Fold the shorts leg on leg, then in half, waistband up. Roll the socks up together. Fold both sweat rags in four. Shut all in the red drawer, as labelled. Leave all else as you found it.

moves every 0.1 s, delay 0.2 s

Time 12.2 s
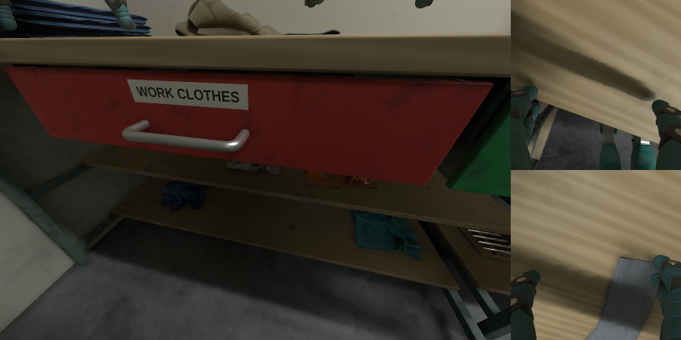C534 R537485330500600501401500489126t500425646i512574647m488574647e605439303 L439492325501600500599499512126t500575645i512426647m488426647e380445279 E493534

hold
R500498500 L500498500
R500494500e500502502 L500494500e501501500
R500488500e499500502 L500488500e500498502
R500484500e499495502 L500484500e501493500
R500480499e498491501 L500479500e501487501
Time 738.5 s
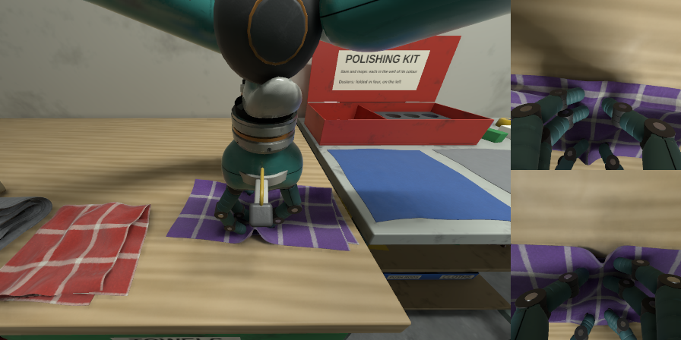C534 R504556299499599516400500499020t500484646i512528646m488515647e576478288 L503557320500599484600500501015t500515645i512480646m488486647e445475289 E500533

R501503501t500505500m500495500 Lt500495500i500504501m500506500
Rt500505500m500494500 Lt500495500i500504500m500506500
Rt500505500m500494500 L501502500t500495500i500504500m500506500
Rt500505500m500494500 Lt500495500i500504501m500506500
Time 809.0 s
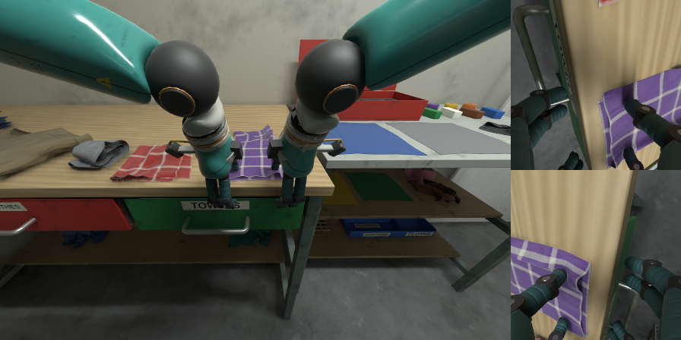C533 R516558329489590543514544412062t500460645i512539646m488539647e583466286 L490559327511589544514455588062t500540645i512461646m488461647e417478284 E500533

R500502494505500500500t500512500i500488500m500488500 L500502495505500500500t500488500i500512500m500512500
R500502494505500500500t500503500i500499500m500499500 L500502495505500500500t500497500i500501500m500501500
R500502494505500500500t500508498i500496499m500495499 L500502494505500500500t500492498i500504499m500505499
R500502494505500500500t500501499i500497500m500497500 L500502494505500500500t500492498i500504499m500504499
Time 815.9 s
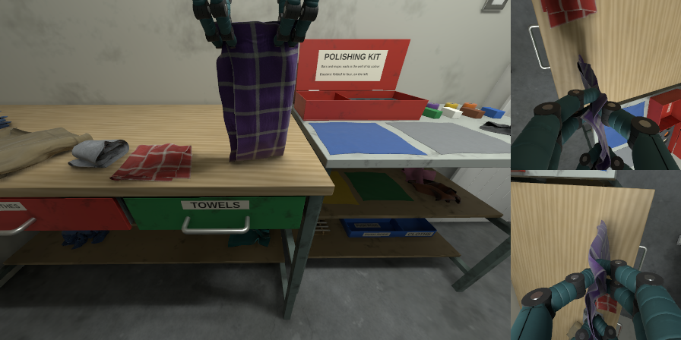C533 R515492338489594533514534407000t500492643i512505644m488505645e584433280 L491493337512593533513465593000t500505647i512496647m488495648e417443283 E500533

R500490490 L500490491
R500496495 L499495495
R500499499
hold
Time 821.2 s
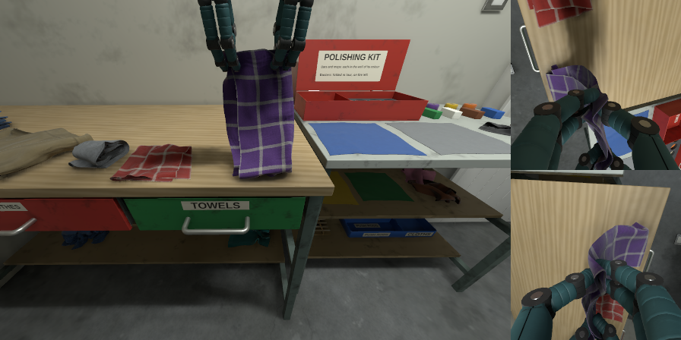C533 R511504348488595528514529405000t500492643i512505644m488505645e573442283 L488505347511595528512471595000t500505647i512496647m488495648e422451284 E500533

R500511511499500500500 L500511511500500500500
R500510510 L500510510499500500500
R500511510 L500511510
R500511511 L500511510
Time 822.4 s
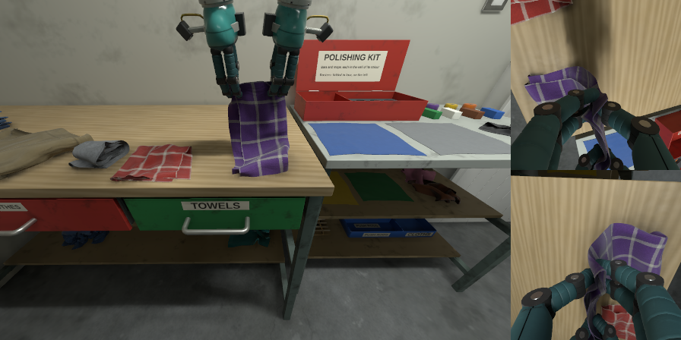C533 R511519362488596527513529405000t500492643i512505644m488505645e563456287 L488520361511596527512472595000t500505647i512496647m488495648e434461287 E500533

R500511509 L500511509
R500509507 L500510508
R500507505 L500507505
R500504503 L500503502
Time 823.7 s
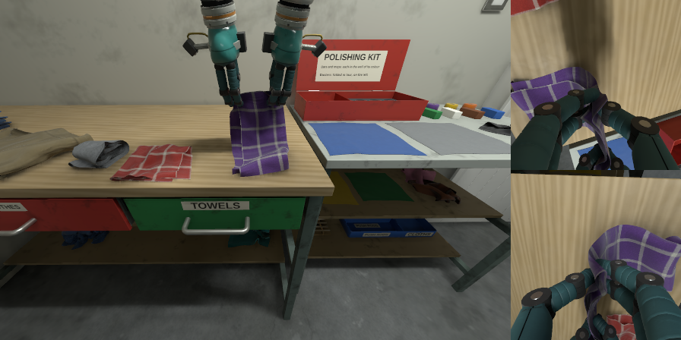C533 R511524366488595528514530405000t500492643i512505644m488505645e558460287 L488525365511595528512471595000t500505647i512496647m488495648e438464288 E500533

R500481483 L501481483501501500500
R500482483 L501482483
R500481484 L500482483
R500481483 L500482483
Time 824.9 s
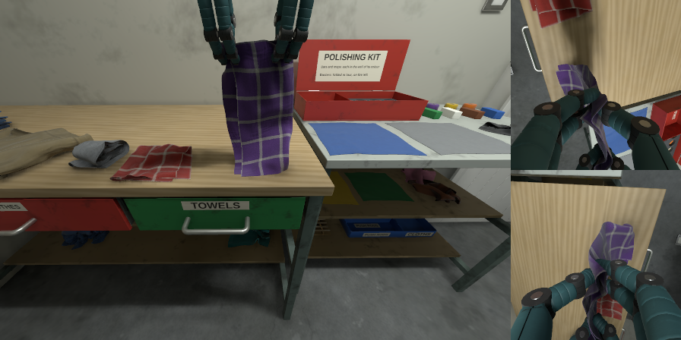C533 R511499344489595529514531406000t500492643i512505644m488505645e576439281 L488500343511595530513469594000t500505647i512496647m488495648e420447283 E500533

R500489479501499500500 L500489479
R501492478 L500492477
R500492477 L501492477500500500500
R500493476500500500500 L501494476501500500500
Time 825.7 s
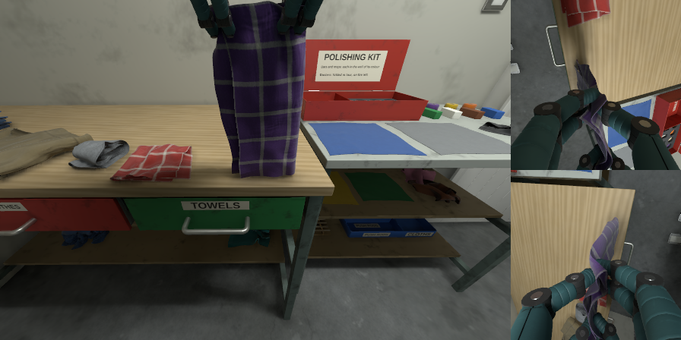C533 R511491325489594532514533407000t500492643i512505644m488505645e585430275 L488492324511594532513467593000t500505647i512496647m488495648e412440279 E500533

R501512480 L501512480501500500500e495499497
R501517488 L500517488
R500520496 L500520496
R499520499 L500520500
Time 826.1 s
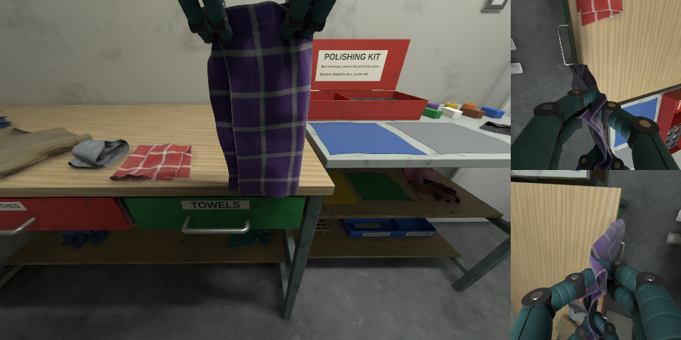C533 R515493316489594534514535407000t500492643i512505644m488505645e591427274 L491494315511594534513465593000t500505647i512496647m488494648e412439279 E500533

R500516500 L500515501
R500508500 L500508500
hold
L500500500
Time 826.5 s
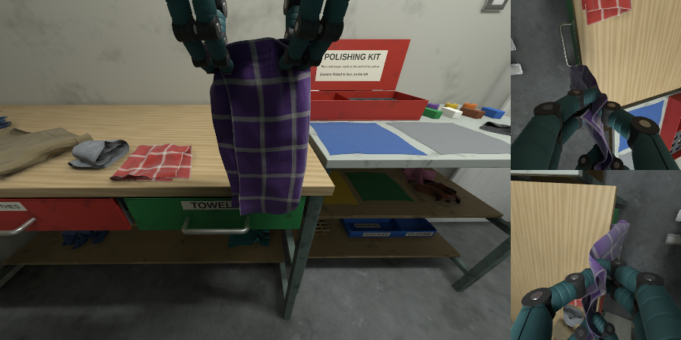C533 R514501315489594533514535407000t500492643i512505644m488505645e591430275 L491502314511594533513465593000t500505647i512496647m488494648e412443280 E500533

hold
hold
hold
hold
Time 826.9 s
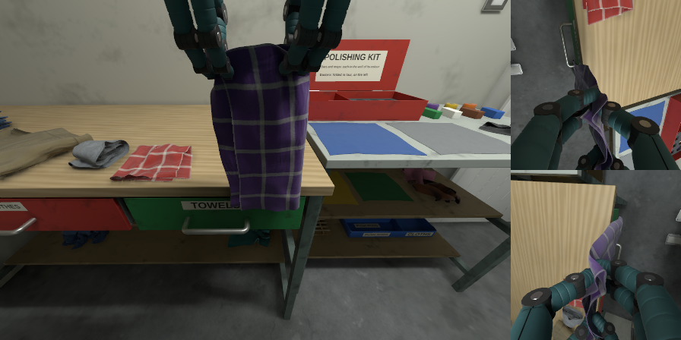C533 R514502315489594533514535407000t500492643i512505644m488505645e591431276 L491503314511594533513465593000t500505647i512496647m488494648e412443280 E500533

hold
hold
hold
hold
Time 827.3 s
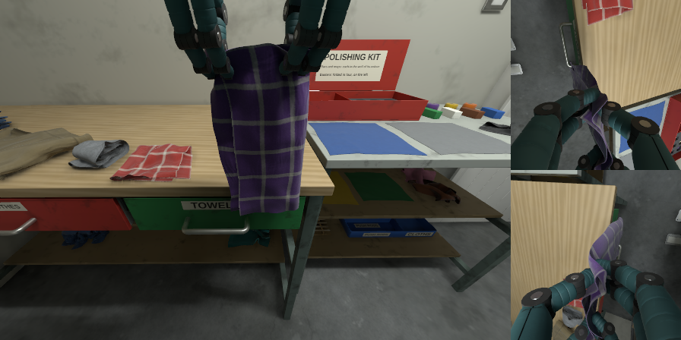C533 R514501315489594533514534407000t500492643i512505644m488505645e591431276 L491503314511594533513466593000t500505647i512496647m488494648e412443280 E500533

hold
hold
hold
hold
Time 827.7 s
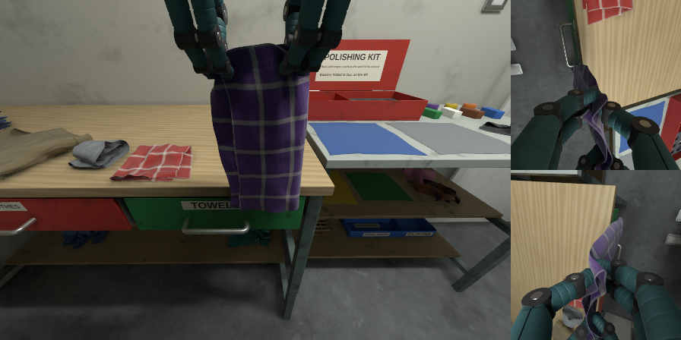C533 R514501315489594533514534407000t500492643i512505644m488505645e591431276 L491503314511594533513465593000t500505647i512496647m488494648e412443280 E500533

hold
R500501503 L500500503
R500501507 L500500507
R500501512 L500501511
R500501514 L500501514
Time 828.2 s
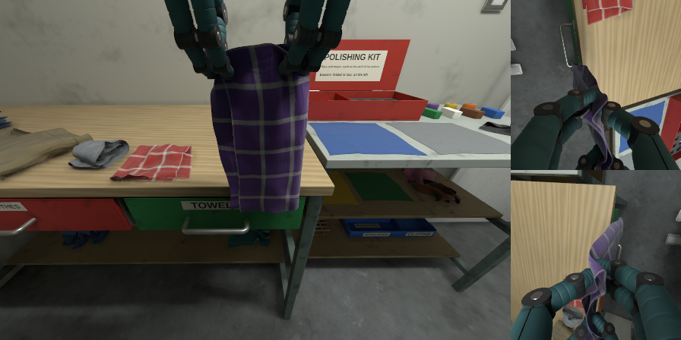C533 R514502316489594533514535407000t500492643i512505644m488505645e591431276 L491503314511594533513465593000t500505647i512496647m488494648e412443280 E500533

R500501515499501500500 L500501515
R500501515 L500500515499500499500
R500501515e496501502 L500500515
R500501515 L500501515
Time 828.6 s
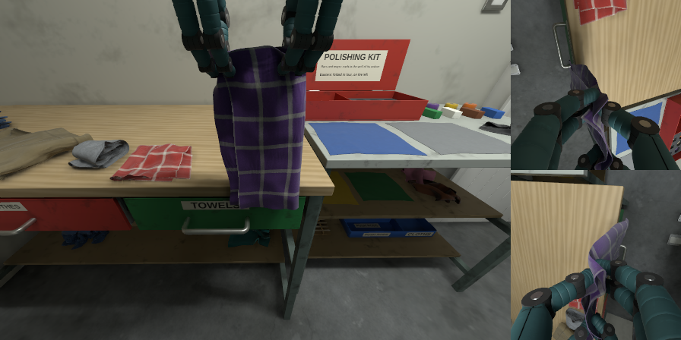C533 R515502321489594533513534407000t500492643i512505644m488505645e589433277 L491503320511594533513466593000t500505647i512496647m488494648e413444281 E500533

R500500516 L500501515
R500502516 L500501515
R500501515499500501500 L500501516499500500500
R500500515 L500501516
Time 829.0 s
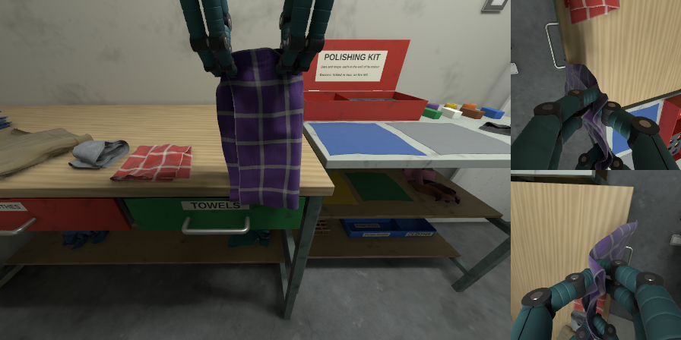C533 R512503326489594532514533407000t500492643i512505644m488505645e584435277 L488504325511594532513466593000t500505647i512496647m488495648e411447280 E500533

R500501516 L500500515
R500502515 L500501515
R500501515 L500501515499500500500
R500501515500500500500 L500501515
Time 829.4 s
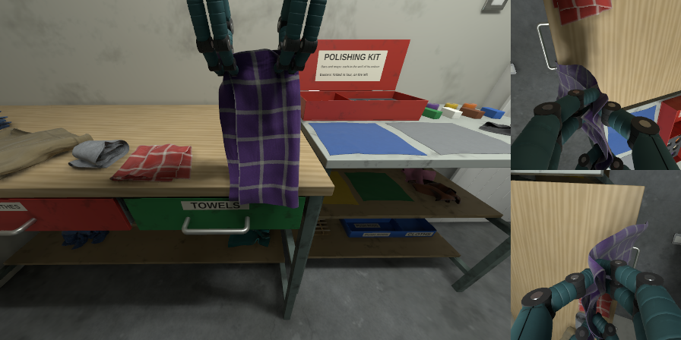C533 R515503335489594531513532406000t500492643i512505644m488505645e585437280 L491504333511594531513467594000t500505647i512496647m488495648e417447283 E500533

R500502515499500500500 L500502514
R500503515 L500504514
R500505514e491503504 L499505514500500500500
R499506514 L499506514
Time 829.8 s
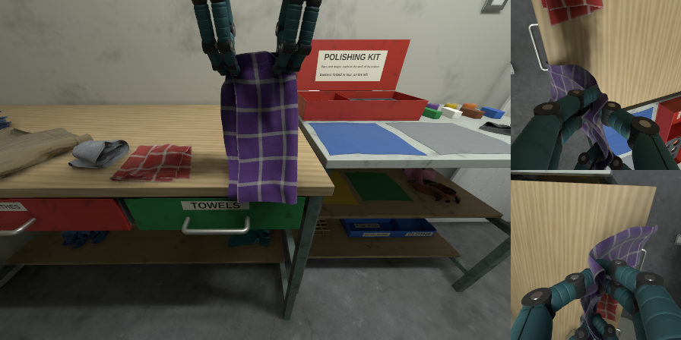C533 R515504341489595530513531406000t500492643i512505644m488505645e582439282 L492505340511595530513468594000t500505647i512496647m488495648e420449285 E500533

R500507514500500500500 L500507513499500500500
R500508513 L500508513
R500509513 L500509513
R500509513500500500500 L500509513
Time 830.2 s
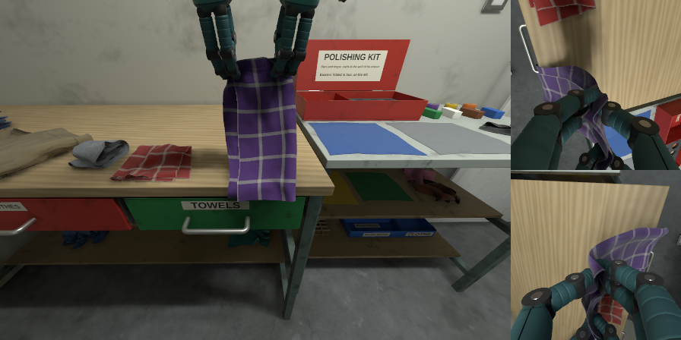C533 R515506347489595530513531406000t500492643i512505644m488505645e579442284 L491507346511595529513469594000t500505647i512496647m488495648e423451286 E500533

R500509513 L500509513500500500500
R500508512 L500508512
R500509512 L500509512
R500509512500500500500 L500509512
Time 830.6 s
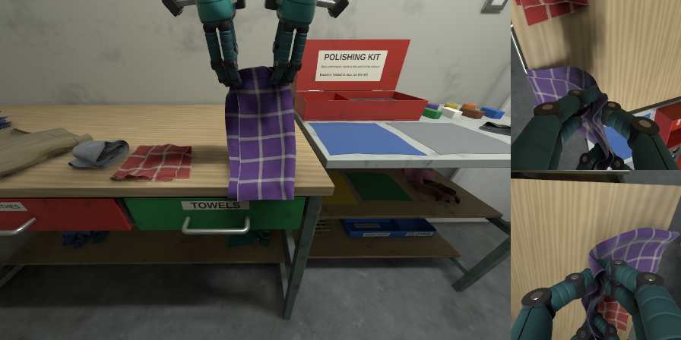C533 R515510353489595529513530406000t500492643i512505644m488505645e575446286 L491511352511595529513470594000t500505647i512496647m488495648e427454287 E500533

R500510511 L500509512
R500510511 L500510511
R500510511 L500511511
R500510511 L500511511
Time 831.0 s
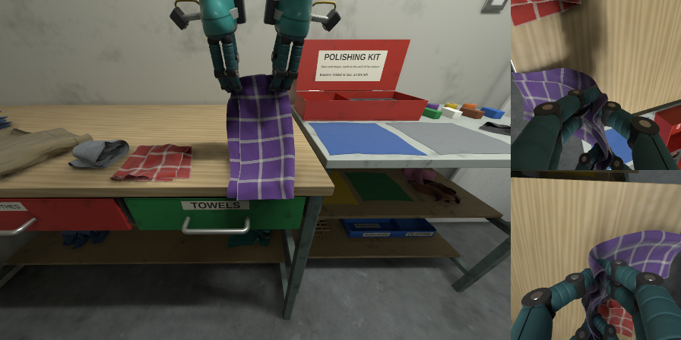C533 R515514358489595529513530406000t500492643i512505644m488505645e572450287 L491515357511595529513470594000t500505647i512496647m488495648e431457288 E500533

R500511511 L499510511
R500512511 L500511510
R500511510 L500511510500500500500
R500511509 L500511509
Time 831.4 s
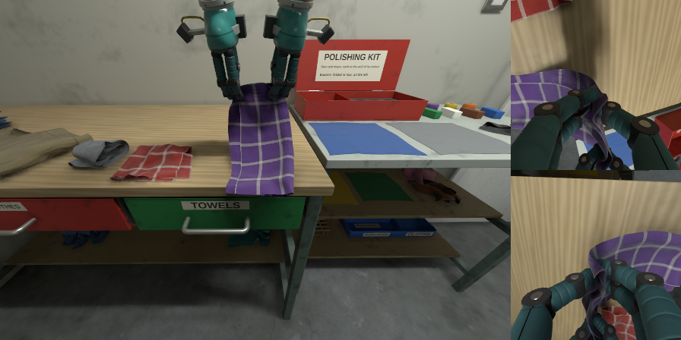C533 R515519363489595529513530406000t500492643i512505644m488505645e567455288 L491520362511595529513470594000t500505647i512496647m488495648e435460289 E500533

R500510508 L500509508
R499507506 L500508505
R500503503 L500504503
hold
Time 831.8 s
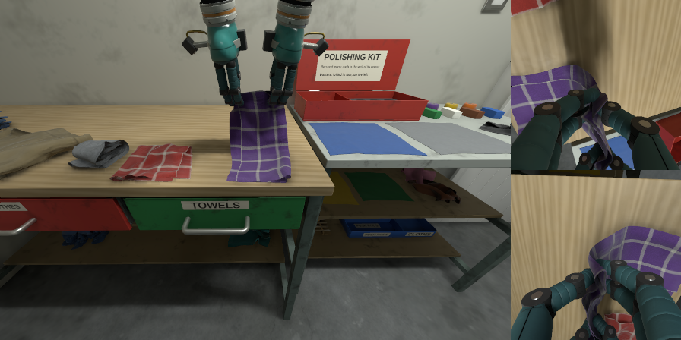C533 R515524367489595529513530406000t500492643i512505644m488505645e563459289 L491524366511595529513470594000t500505647i512496647m488495648e439464290 E500533

hold
hold
R500504500 L500503500
R499507500 L499507500
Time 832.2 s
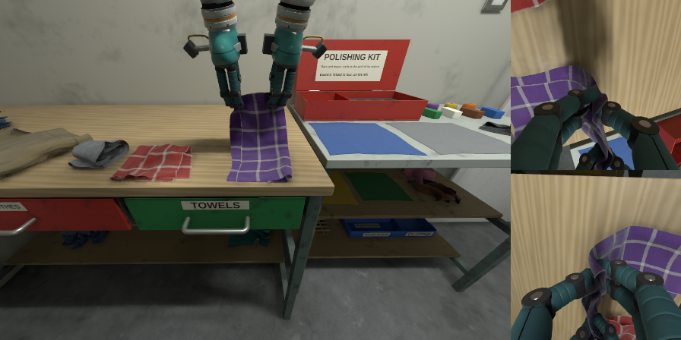C533 R515524368489595529513530406000t500492643i512505644m488505645e562460289 L492525366511595529513470594000t500505647i512496647m488495648e440464290 E500533

R499511499501500500500e501501500 L499511499501500500500
R500512498502500500500 L499512498502500500500
R500513498502500500500 L500513498502500500500
R500514497502500500500 L500514497502500500500
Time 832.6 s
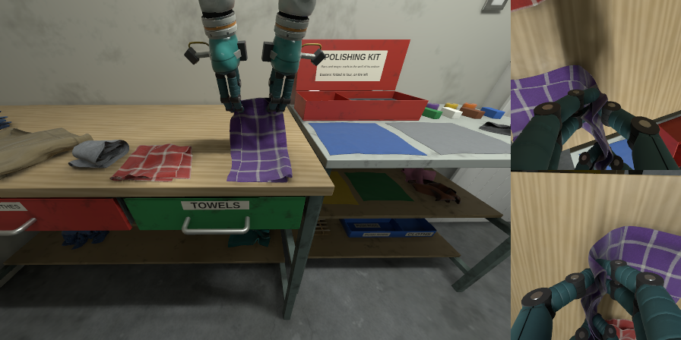C533 R514528368489595530513531406000t500492643i512505644m488505645e562461289 L491529366511595530513469594000t500505647i512496647m488495648e440466290 E500533

R500513496503500499500 L500514496502500500500
R500512493503500500500 L500512494503500500500
R500512491502500500500 L500512492503500500500
R500512490502500500500 L500512490503500500500
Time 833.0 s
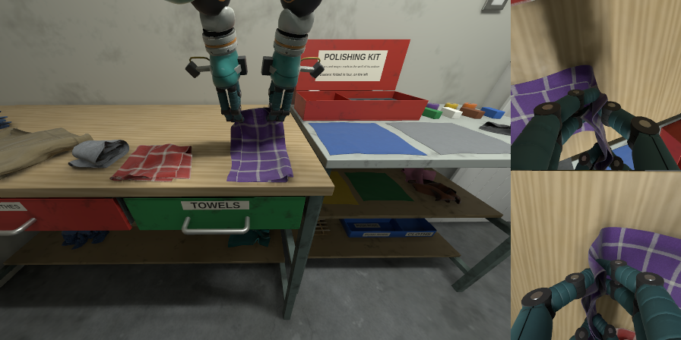C533 R514533366489594533513535407000t500492643i512505644m488505645e565462289 L491534365511594533513466593000t500505647i512496647m488495648e437468289 E500533

R500511490503500500500 L499510490502500500500
R501510490 L500509490502500500500
R500509489502500500500 L500509489503500500500
R500508488503500500500 L500509489503500500500e491498499
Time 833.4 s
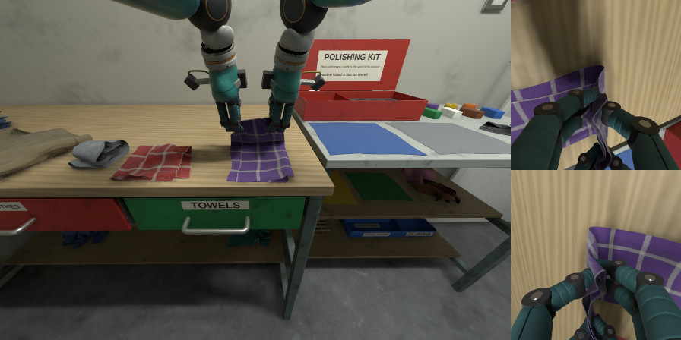C533 R514539362489592537513538409000t500492643i512505644m488505645e569462289 L491539361511592537513462592000t500505647i512496647m488494648e432470289 E500533

R500508487503500500500 L500509488503500500500
R500507487502500501500e507495499 L500507488503500500500
R501507488502500500500 L500508487502500500500
R500507488503500500500 L500507488502500500500
